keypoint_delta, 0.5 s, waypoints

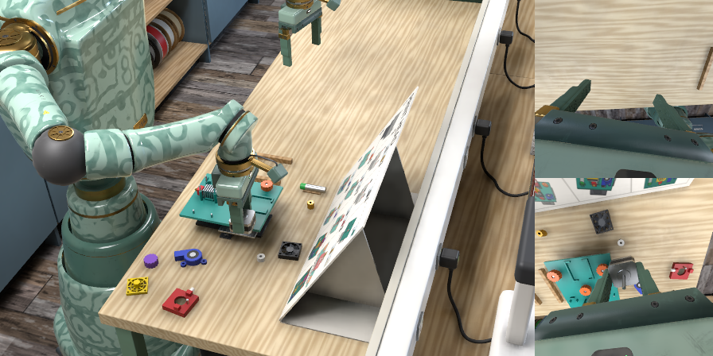R -108 952 1108, 0 100 0, -25 0 -97, 41. L 26 904 1659, 1 100 0, -60 0 -80, 110. Base. Camera 1055, -4 61 79, 100 6 0

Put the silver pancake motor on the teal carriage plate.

R526506588502500491496499506 L500500500 B500500500
